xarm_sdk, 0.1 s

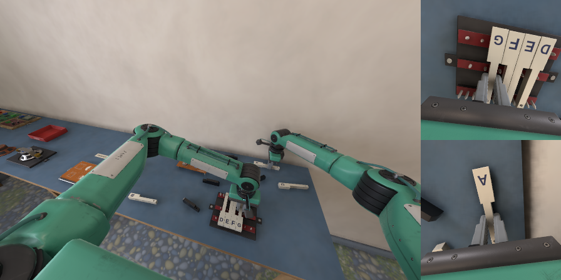R 761 -145 16, 0 1 -100, 100 -1 0, 12. L 459 -16 34, 0 0 -100, 0 100 0, 11. Base. Camera 139 24 625, 76 23 -61, 28 -96 0
right.set_servo_cartesian([761.0, -145.4, 15.9, 179.8, -0.5, 89.7])
right.set_gripper_position(89)
left.set_servo_cartesian([459.4, -15.7, 33.5, -179.9, -0.3, 179.9])
left.set_gripper_position(89)
base.move(0.0, 0.0, 0.0)

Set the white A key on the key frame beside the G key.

right.set_servo_cartesian([761.3, -145.4, 15.7, 179.8, -0.5, 89.7])
right.set_gripper_position(0)
left.set_servo_cartesian([460.3, -16.0, 31.7, -180.4, -0.5, 179.9])
left.set_gripper_position(205)
base.move(0.1, 0.0, 0.0)
